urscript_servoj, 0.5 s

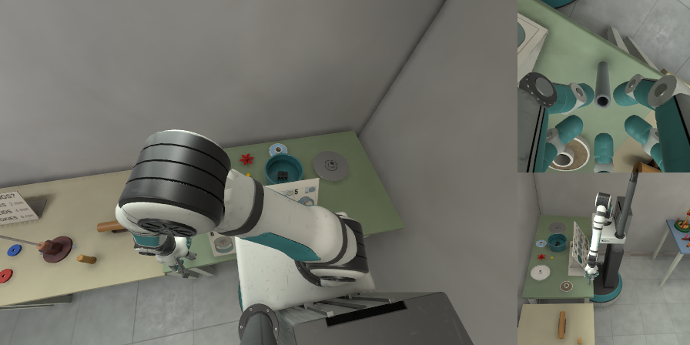R joints -75 39 118 -1 23 9, 179 437 138, 1 1 -100, 40 92 1, 39, tips 0 -27 146, 26 -8 146, 16 22 146, -16 22 146, -26 -9 147. Torso joints 827. Base. Head -10 60. Camera 6 179 956, 49 -9 -86, -17 -98 0
servoj([-1.3066, 0.6742, 2.0568, -0.0117, 0.4009, 0.1616])
rq_move(193)
set_thumb([0.000, -0.027, 0.146])
set_index([0.026, -0.008, 0.146])
set_middle([0.016, 0.022, 0.146])
set_ring([-0.016, 0.022, 0.146])
set_little([-0.026, -0.009, 0.147])
set_torso([0.827])
set_base([0.000, 0.000, 0.0000])
set_head([-0.1750, 1.0453])

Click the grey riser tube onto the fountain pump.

servoj([-1.3037, 0.7722, 2.0163, -0.0159, 0.3534, 0.1628])
rq_move(207)
set_thumb([0.000, -0.023, 0.146])
set_index([0.022, -0.007, 0.146])
set_middle([0.013, 0.018, 0.146])
set_ring([-0.014, 0.019, 0.146])
set_little([-0.020, -0.007, 0.147])
